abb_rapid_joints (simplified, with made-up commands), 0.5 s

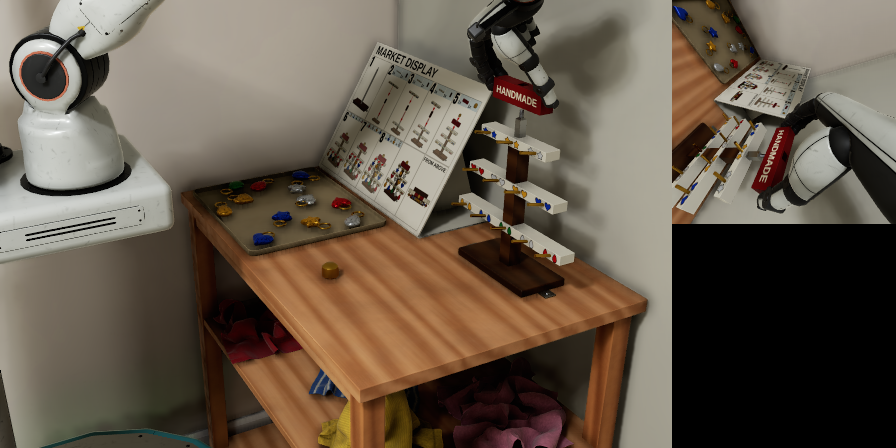R joints 34 44 60 -103 -97 65, 738 -246 339, 50 0 -86, 0 100 0, 117, tips 21 -3 177, 33 135 178, 9 136 178, -14 61 80, -31 60 72. Torso joints 567. Camera -146 -1335 726, 41 81 -42, 89 -45 -1
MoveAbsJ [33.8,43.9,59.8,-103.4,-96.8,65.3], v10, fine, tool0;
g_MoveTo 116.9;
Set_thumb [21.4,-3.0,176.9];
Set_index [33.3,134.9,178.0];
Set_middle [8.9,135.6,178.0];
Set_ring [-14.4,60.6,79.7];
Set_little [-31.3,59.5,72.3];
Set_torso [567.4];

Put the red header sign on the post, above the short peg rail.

MoveAbsJ [33.8,42.4,64.2,-104.3,-91.7,60.8], v40, fine, tool0;
g_MoveTo 102.3;
Set_thumb [21.7,16.4,178.7];
Set_index [32.8,124.2,179.0];
Set_middle [8.9,126.5,177.9];
Set_ring [-14.8,61.0,79.6];
Set_little [-30.7,59.5,72.2];
